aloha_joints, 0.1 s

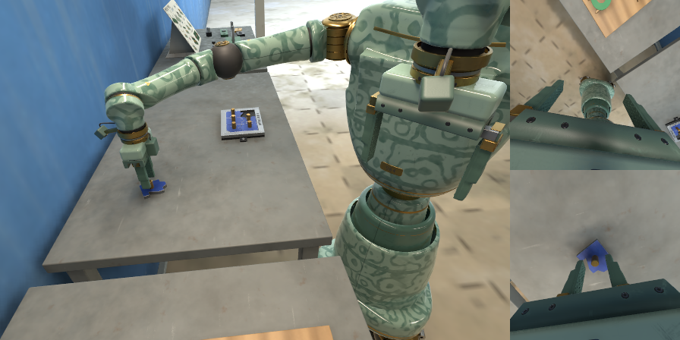R joints 93 41 -85 45 -125 102 13, 633 -434 41, 0 1 -100, -67 -75 -1, 38. L joints 128 30 -95 92 155 -120 104, 502 131 277, 0 0 -100, 0 -100 0, 110. Torso joints 253. Base. Camera 864 218 516, -55 -59 -59, -71 71 -4
[2.237, 0.520, -1.661, 1.606, 2.698, -2.100, 1.813, 1.00, 1.625, 0.715, -1.489, 0.778, -2.187, 1.784, 0.235, 0.35, 0.253, 0.000, 0.000, 0.000]

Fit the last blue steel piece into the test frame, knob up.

[2.237, 0.520, -1.661, 1.607, 2.698, -2.100, 1.813, 1.00, 1.602, 0.711, -1.477, 0.765, -2.176, 1.759, 0.236, 0.22, 0.253, 0.000, 0.000, 0.000]
